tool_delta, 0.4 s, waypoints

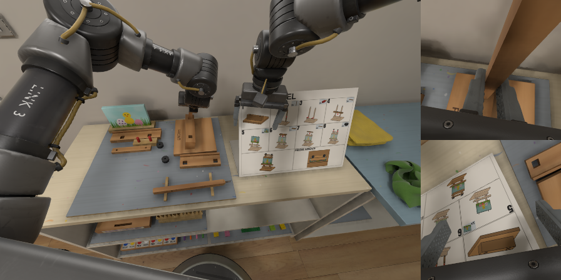R 139 325 377, 0 100 0, -99 0 15, 110. L -80 389 578, -20 65 73, 98 18 11, 15. Camera 1301, 0 73 68, 100 0 0

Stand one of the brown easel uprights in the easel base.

R500500500500500500500 L491500507500500500485
